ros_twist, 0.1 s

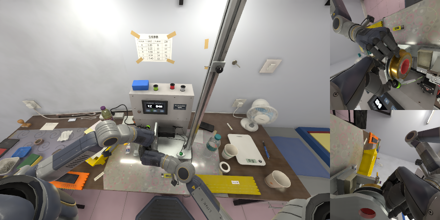R 360 119 952, 83 42 -37, -39 91 14, 0, tips 21 44 80, 18 43 122, 6 43 75, -10 40 66, -22 39 59. L 417 110 1011, 81 -3 -58, 34 83 44, 24, tips 16 -27 123, 14 -87 128, 7 -45 63, -10 -43 57, -22 -41 51. Base. Head 3 46. Camera 105 5 1504, 70 3 -71, 5 -100 0

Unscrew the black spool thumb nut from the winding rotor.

right_twist: {linear: {x: 0.001, y: 0.004, z: -0.001}, angular: {x: 0.00, y: 0.00, z: 0.00}}
right_gripper: {position: 0.000}
right_thumb: {thumb_x: 0.000, thumb_y: 0.000, thumb_z: 0.000}
right_index: {index_x: 0.000, index_y: 0.000, index_z: 0.000}
right_middle: {middle_x: 0.000, middle_y: 0.000, middle_z: 0.000}
right_ring: {ring_x: 0.000, ring_y: 0.000, ring_z: 0.000}
right_little: {little_x: 0.000, little_y: 0.000, little_z: 0.000}
left_twist: {linear: {x: 0.000, y: 0.000, z: 0.004}, angular: {x: 0.00, y: 0.00, z: 0.00}}
left_gripper: {position: 0.001}
left_thumb: {thumb_x: 0.000, thumb_y: 0.000, thumb_z: 0.000}
left_index: {index_x: -0.004, index_y: 0.006, index_z: -0.010}
left_middle: {middle_x: 0.000, middle_y: 0.000, middle_z: -0.011}
left_ring: {ring_x: 0.000, ring_y: 0.000, ring_z: 0.000}
left_little: {little_x: -0.006, little_y: 0.000, little_z: -0.013}
cmd_vel: {linear: {x: 0.000, y: 0.000}, angular: {z: 0.00}}
head: {pan: 0.00, tilt: 0.00}
